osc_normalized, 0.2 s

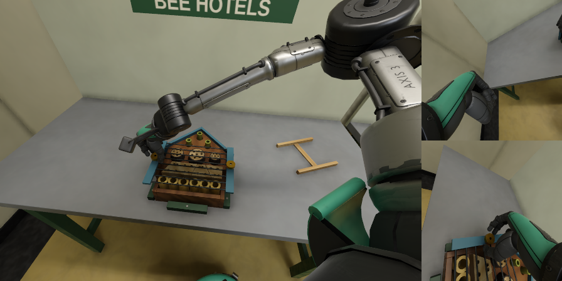R 486 -66 113, 0 -1 -100, 93 38 0, 34, tips 15 22 124, 24 71 125, 6 71 125, -10 40 66, -21 39 59. L 409 336 272, 0 0 -100, -99 16 0, 0, tips 22 -44 80, 17 -48 125, 6 -43 74, -10 -41 66, -22 -39 60. Base. Head -28 39. Camera 116 -41 509, 62 -37 -69, -47 -88 4

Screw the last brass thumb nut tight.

[-0.003, -0.001, -0.004, -0.004, -0.009, 0.385, 0.30, 0.000, 0.000, 0.000, 0.000, 0.000, 0.000, 0.000, 0.000, 0.000, 0.000, 0.000, 0.000, 0.000, 0.000, 0.000, 0.000, 0.000, 0.000, 0.000, 0.000, 0.000, 1.00, 0.000, 0.000, 0.000, 0.000, 0.000, 0.000, 0.000, 0.000, 0.000, 0.000, 0.000, 0.000, 0.000, 0.000, 0.000, 0.000, 0.000, 0.000, 0.000, 0.000]
